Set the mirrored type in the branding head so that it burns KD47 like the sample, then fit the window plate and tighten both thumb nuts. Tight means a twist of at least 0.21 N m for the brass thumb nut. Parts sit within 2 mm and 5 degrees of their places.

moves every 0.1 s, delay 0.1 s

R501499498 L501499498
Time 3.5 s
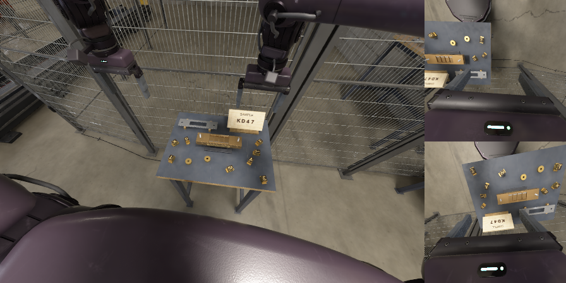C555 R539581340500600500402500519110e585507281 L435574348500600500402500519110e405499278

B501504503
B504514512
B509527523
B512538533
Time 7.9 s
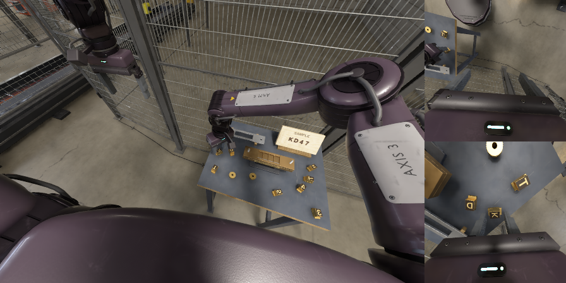C555 R511646338500600500414500449040e562538298 L435574348500600500402500519110e405499278

R501504499
R501509500500501500500
R501512500
R501511499500500500460
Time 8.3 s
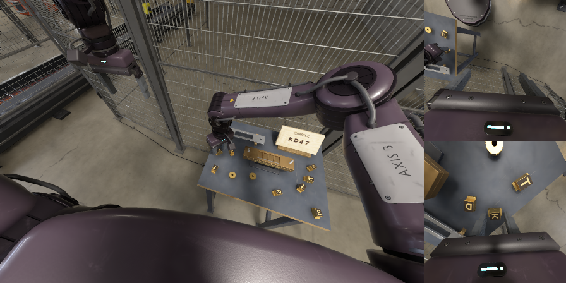C555 R511648339500600500414500450040e562539299 L435574348500600500402500519110e405499278

R501508499e496505501
R501504499e496501500
hold
R501500498
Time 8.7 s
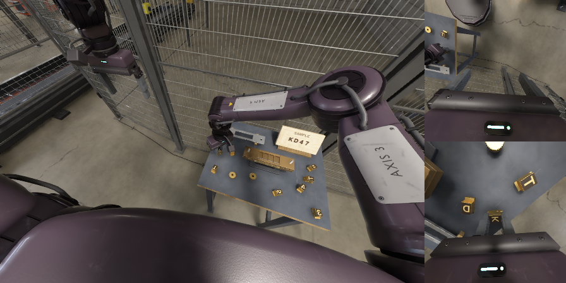C555 R511651339500600500414500450026e561541299 L435574347500600500402500519110e405498278

hold
hold
R501493499
R501485499
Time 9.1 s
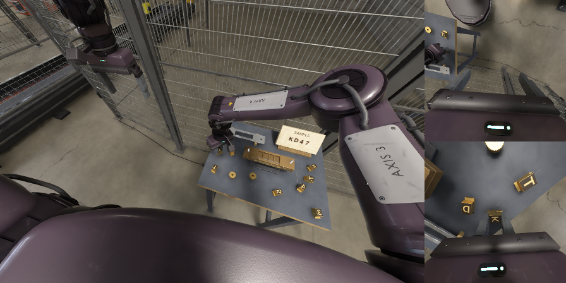C555 R511651339500600499414500450025e561541299 L435574348500600500402500519110e405498278

R505477498501499500500
R511471496501497500500
R520467493500494500500
R530466491500491500500e526471490
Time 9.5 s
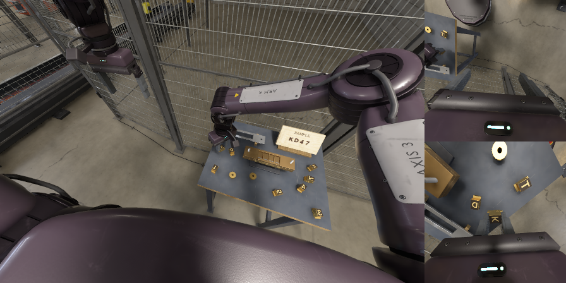C555 R514641338500600500415500447025e565534297 L435574347500600500402500519110e405498278

R540468489500487500500e533471486
R548472486500485500500e537474482
R551481485500484500500e537478479
R553488485500483500500e539488479
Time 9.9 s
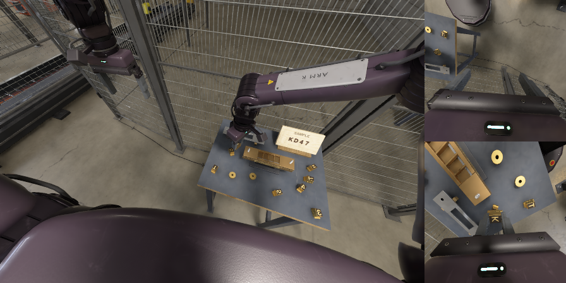C555 R532628333500600501428500431025e580522291 L435574348500600500402500519110e405499278

R553495485499483500500e544504480
R552500485500484500500e544512479
R552504485500484500500e541517478
R550506486500484499500e538520477
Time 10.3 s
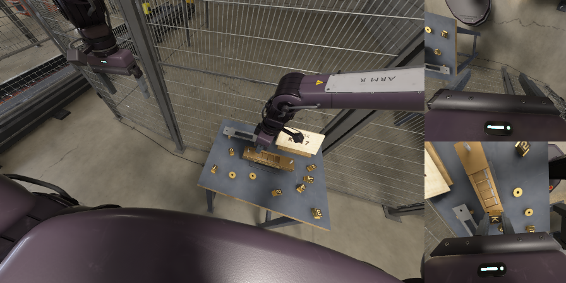C555 R555627327499600501448500415025e600521281 L435574348500600500402500519110e404499278

R542509488500486499500e530519480
R533510490500489500500e523519484
R522509493500492500500
R514509495500496499500
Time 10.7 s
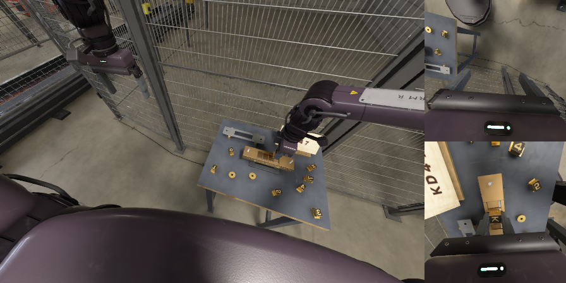C555 R572631323499600500465500406025e614530271 L435574348500600500402500519110e404499279

R506508497500498499500
R501506499
R500503499
hold
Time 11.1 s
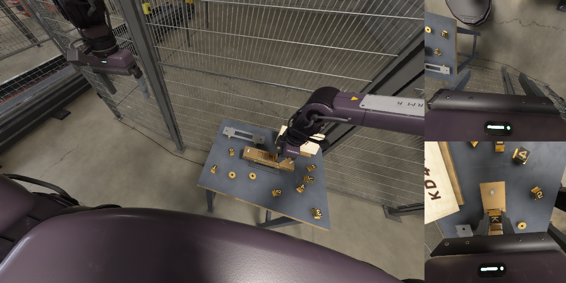C555 R574635322500600500468500405025e616532270 L435574348500600500402500519110e404499279

hold
R500499499
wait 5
R499499499
hold
hold
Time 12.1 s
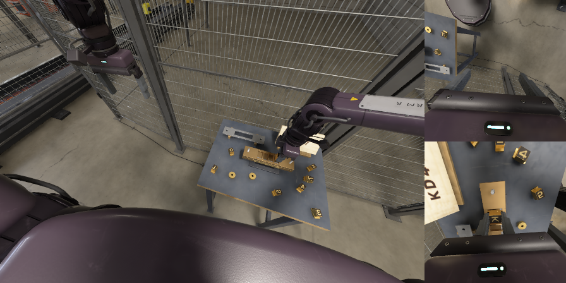C555 R574635322500600500468500405025e616532270 L435574348500600500402500519110e404499279

hold
R500500499
R501501499
R501502499
R500503499
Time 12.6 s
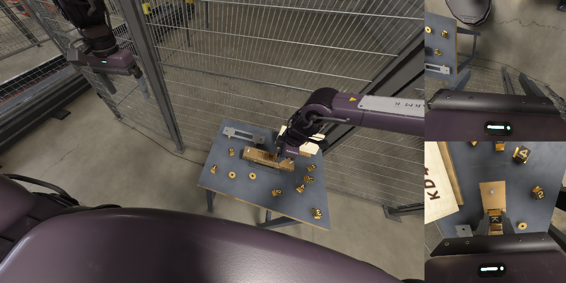C555 R574636322500600500468500405025e616532270 L435574348500600500402500519110e404499279

R500504499
R500504499
R500504499
R500504499
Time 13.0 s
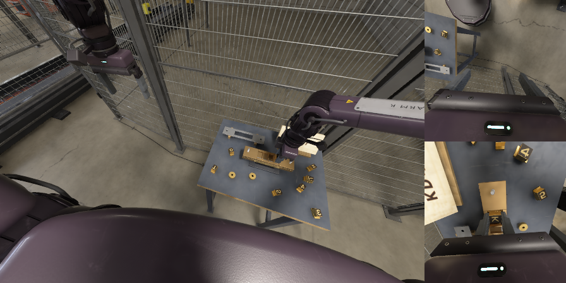C555 R574638323500600500468500405025e615533271 L435574348500600500402500519110e404499279

R500503499
hold
hold
R500501499500500500515
hold
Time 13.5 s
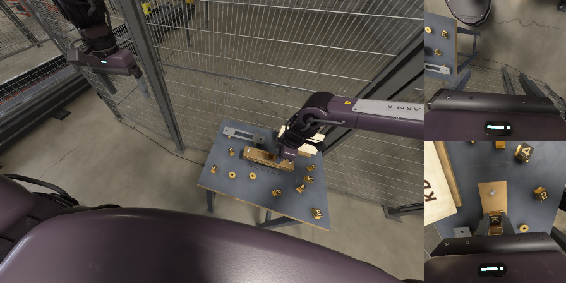C555 R574639323500600500468500405025e615534272 L435574348500600500402500519110e404499279

hold
hold
hold
hold
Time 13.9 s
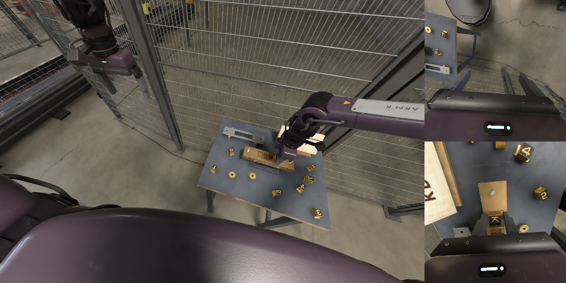C555 R574639323500600500468500405040e615534272 L435574348500600500402500519110e404499279

R500496498
R500492498
R500488499
R500486499
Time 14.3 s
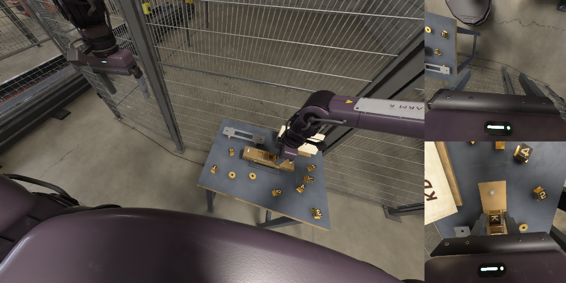C555 R574637322500600500468500405040e615533271 L435574348500600500402500519110e404499279

R498486500
R494487501500498500500
R487489504500495500500
R478491507500492500500e484492515
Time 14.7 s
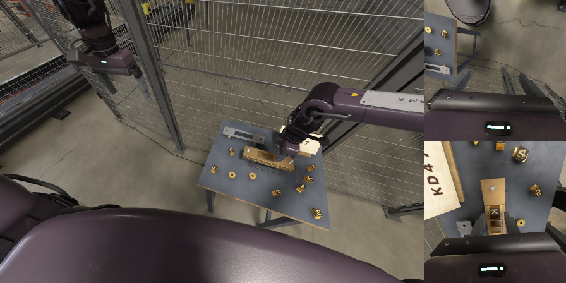C555 R572631323500600500470500405040e615531270 L435574348500600500402500519110e404499279

R468492511500488500500
R460494514500485500500
R454498515500483500500
R452501515500483500500
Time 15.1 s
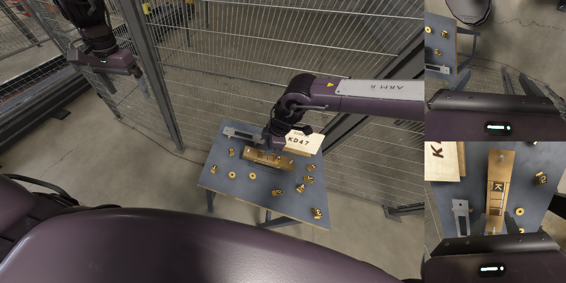C555 R557629329500600500489500401040e606528279 L435574348500600500402500519110e404499279

R453504515500483501500e459501526
R454508515500483501500
R459514514501484500500
R466521511501487500500
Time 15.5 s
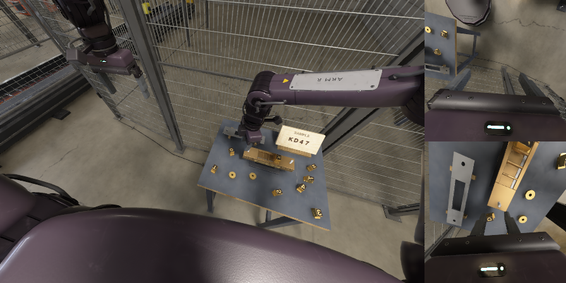C555 R536631336500600499516499401040e589529290 L435574348500600500402500519110e404498278

R476526508501491500500
R485527505501494501500
R493522502500497501500
R498514500
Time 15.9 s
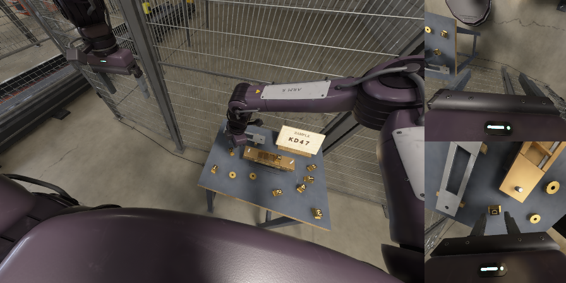C555 R527641339500600500528500404040e577536296 L435574348500600500402500519110e405498278

R500507499501500500500
hold
hold
hold
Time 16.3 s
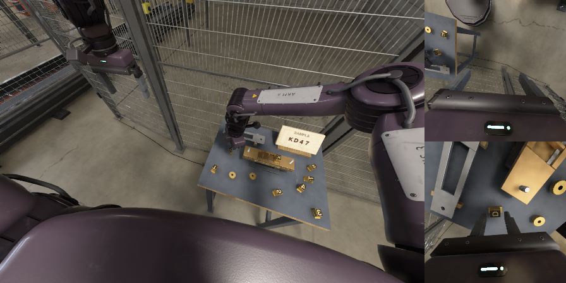C555 R526646340500600500529500404040e575539297 L435574347500600500402500519110e405498278

hold
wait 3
R502499498
hold
hold
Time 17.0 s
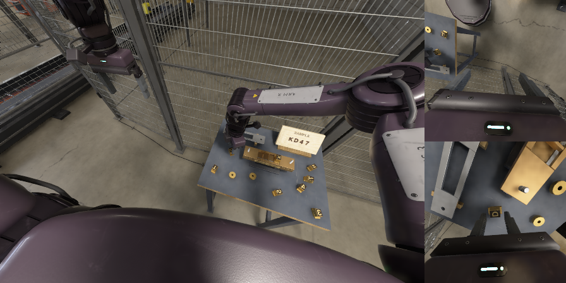C555 R526646340500600500528500404040e576539297 L435574348500600500402500519110e405498278

hold
R500504499
R500509499
R501512499
R501512499500501500460e495506502
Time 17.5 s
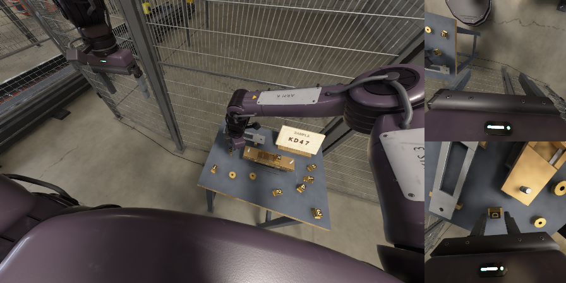C555 R526648340500600500528500404040e575540297 L435574348500600500402500519110e405498278

R501508498
R501503499
R501501499
hold
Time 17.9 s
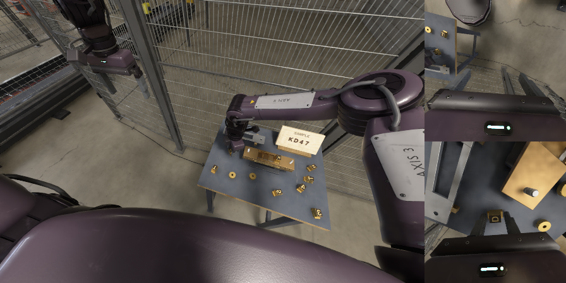C555 R526652340500600500528500404035e574542297 L435574348500600500402500519110e405499278

hold
hold
hold
R501493498
R501484498500499500500
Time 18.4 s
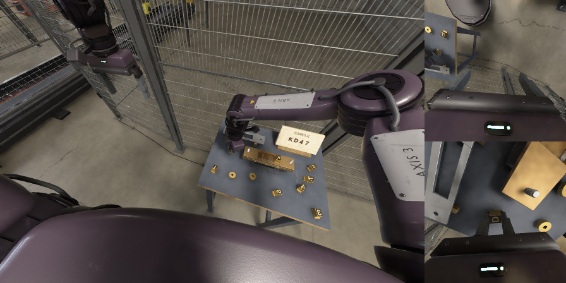C555 R526652340500600500528500404025e574542297 L435574348500600500402500519110e404499278

R503470498500495500500
R506460497500490500500
R511454495500482500500
R517455492500473500500e512463486
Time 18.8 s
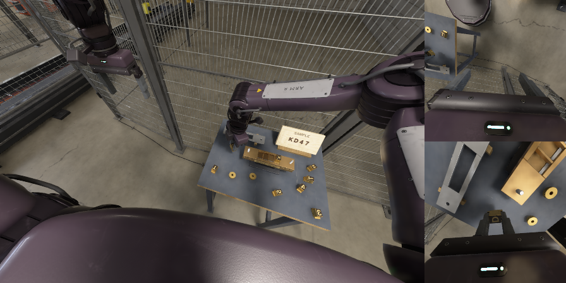C555 R528638339500600500539500408025e577534295 L435574347500600500402500519110e405499278

R523462491500463500500
R528472489500455500500
R529481488500451500500
R530488488500449500500e519489486
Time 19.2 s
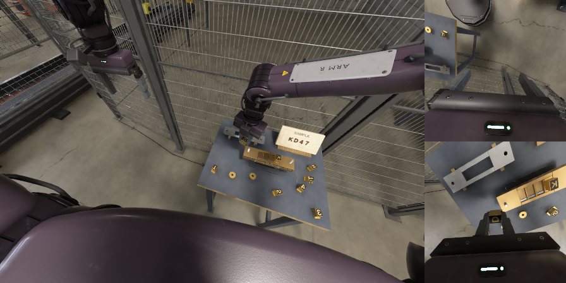C555 R538623335500600501584500446025e585519288 L435574348500600500402500519110e405499278

R530494488499449500500e523500488
R531498488500449500500e525506489
R530501488500449500500e526510489
R530504488500449500500e526513489
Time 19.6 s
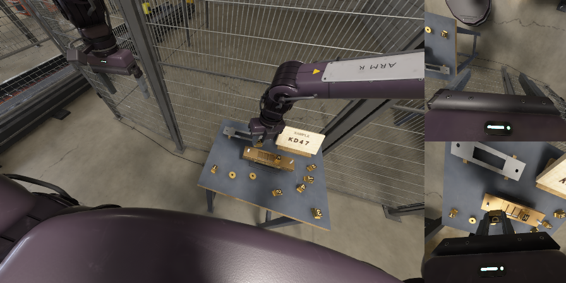C555 R551621331500600500598500520025e595517281 L435574348500600500402500519110e404499278

R529507488500450500500e524514489
R528509489500452500500e521512489
R524510490500459500500e518514491
R519510492500467500500e513512493
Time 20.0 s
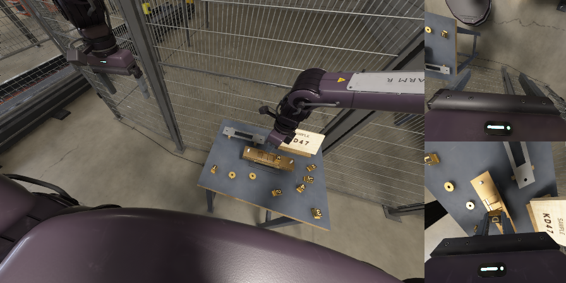C555 R563625326500600500559500581025e606522276 L435574348500600500402500519110e404499278

R513511494500477499500e508511497
R508512496500486499500e506512500
R503513498500494500500e503512503
R501513499
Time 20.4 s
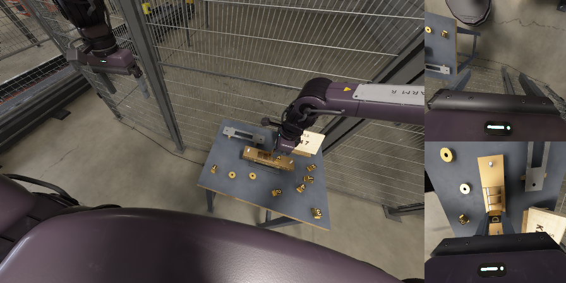C555 R568630324500600500532500595025e611527273 L435574348500600500402500519110e404499279

R500510499
R500508498
R500504498
hold
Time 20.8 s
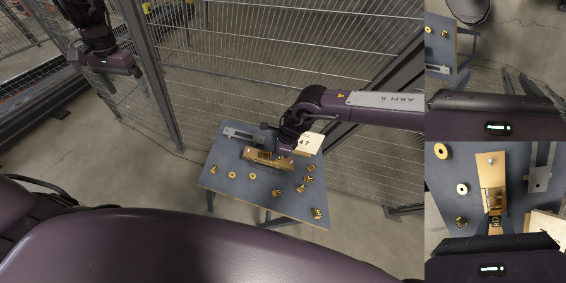C555 R568635324500600499532500595025e611530274 L435574348500600500402500519110e404499278

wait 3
R500500499
R500501500
R500502500
R500503499
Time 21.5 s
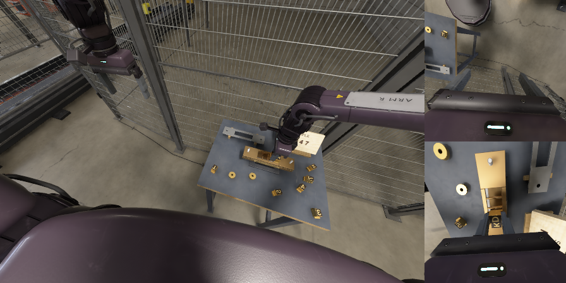C555 R568635324500600500532500595025e611531275 L435574348500600500402500519110e404499279

R500504499
R500504499
R500504499
R501504499
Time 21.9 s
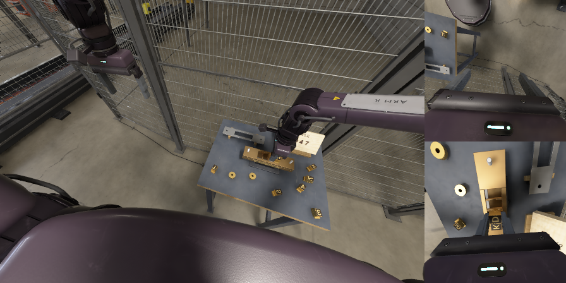C555 R568637325500600499532500595025e611532276 L435574348500600500402500519110e404499278

R501503499
hold
hold
hold
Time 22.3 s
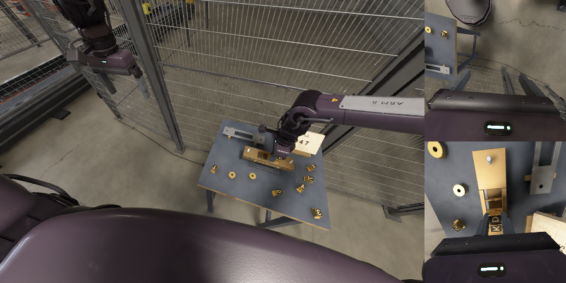C555 R568639325500600500532500595025e611533276 L435574348500600500402500519110e404499279

R500500499500499500515
hold
hold
hold
hold
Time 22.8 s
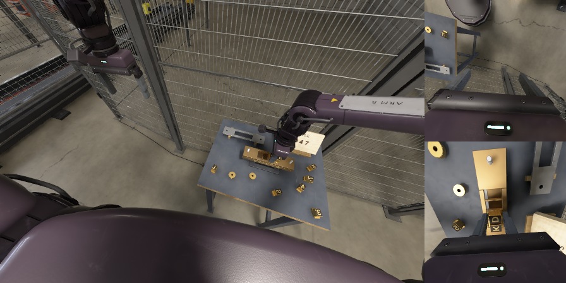C555 R568639325500600500531500595040e611533276 L435574348500600500402500519110e404499279

hold
R500497498
R500492499
R500488499
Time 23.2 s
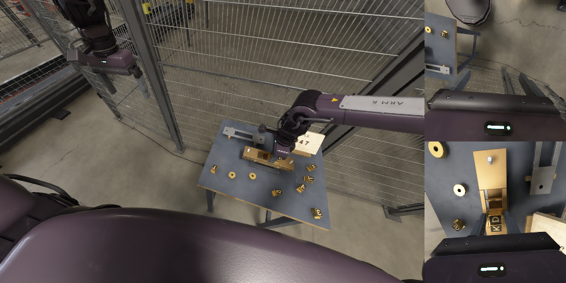C555 R568638325500600500531500595040e611532276 L435574348500600500402500519110e404499279

R501486499
R503486497500501500500
R505487494500503500500
R510489489501506500500
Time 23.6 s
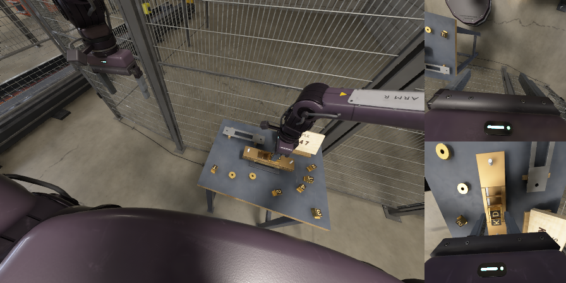C555 R569633324500600500532500595040e612530274 L435574348500600500402500519110e404499278

R517491481501509500500
R525494473500512500500
R532497467500515501500
R536502464500517501500e525507458
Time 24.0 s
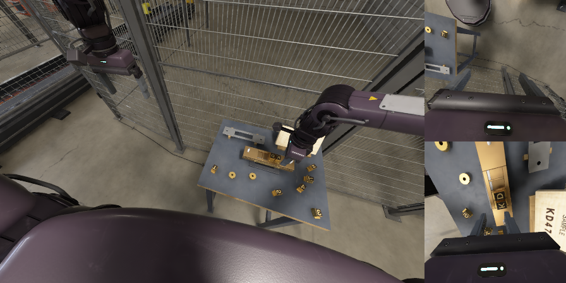C555 R578629315500600500547500589040e619529264 L435574348500600500402500519110e404499278

R536507462500518500500
R532514466499516500500
R527522471499514500500e514526469
R520526479500510499500e509528479
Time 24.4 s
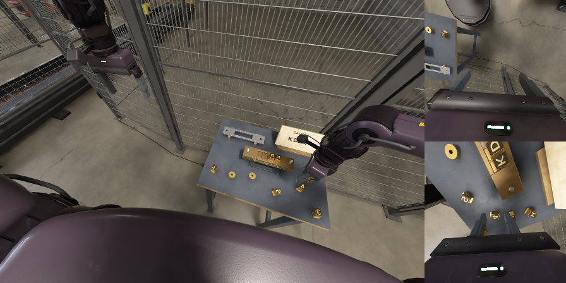C555 R592634301499600500567500574040e629535245 L435574348500600500402500519110e404499279

R513526486500506499500e504521490
R507522492500503500500e502514496
R502514497e500508502
R500507499e499505505
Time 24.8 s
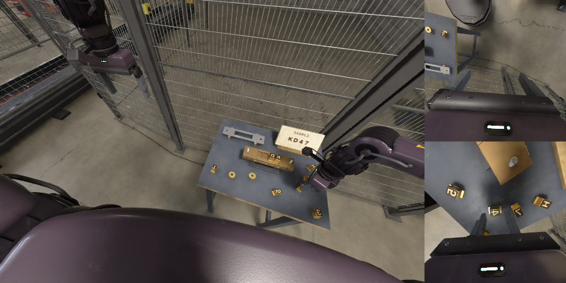C555 R597645295499600500573500568040e632545238 L435574348500600500402500519110e404499279

hold
R499500499
hold
hold
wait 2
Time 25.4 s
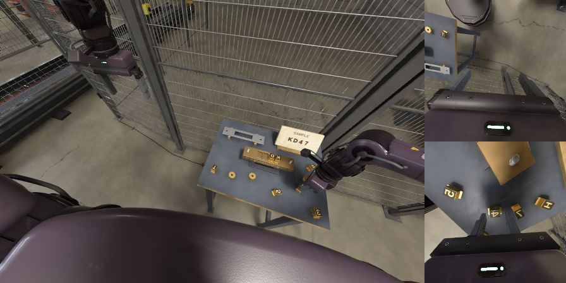C555 R597646296500600500573500568040e633546238 L435575348500600500402500519110e404499279

hold
R498499499
hold
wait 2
R500504499500501500500
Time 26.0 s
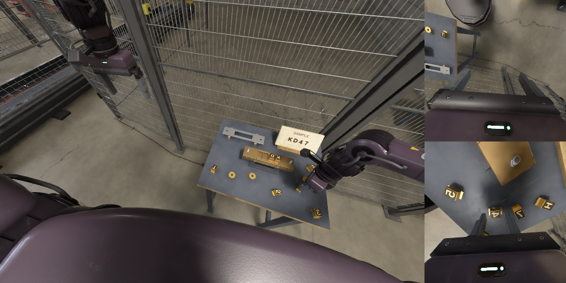C555 R597646296500600500573500568040e633546238 L435575348500600500402500519110e404499279

R500509499
R500512499
R500512499500501499460
R500509498
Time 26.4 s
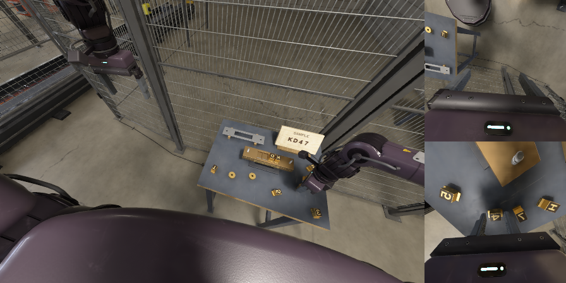C555 R597651296500600500574500567040e632547240 L435575348500600500402500519110e404499279

R500504498
R500501499
hold
hold
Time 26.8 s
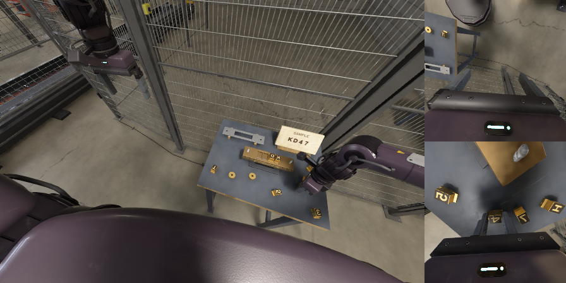C555 R597653295500600500574500567026e632548241 L435575348500600500402500519110e404499279

hold
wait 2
R499493499
R499485500
R496476503500498500500
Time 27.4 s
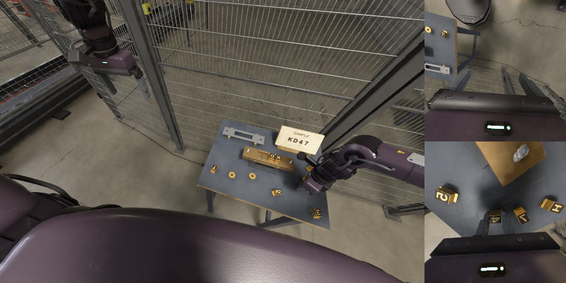C555 R597652295500600500574500567025e632548240 L435575348500600500402500519110e404499279

R491470507500496501500
R482467514500493500500
R474468521500490500500
R466472530500486500500
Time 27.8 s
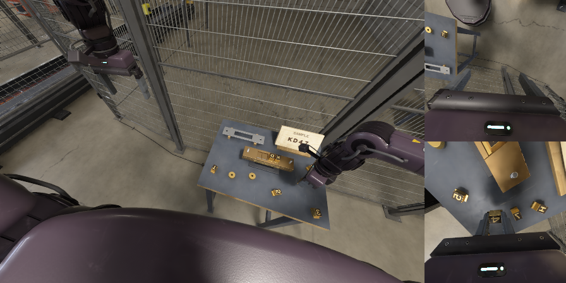C555 R593640299500600500570500571025e631544242 L435574348500600500402500519110e404499279

R459478536500483500500
R456484538500481500500e470476553
R458489536500482500500e466478549
R465493531500485500500e470489539
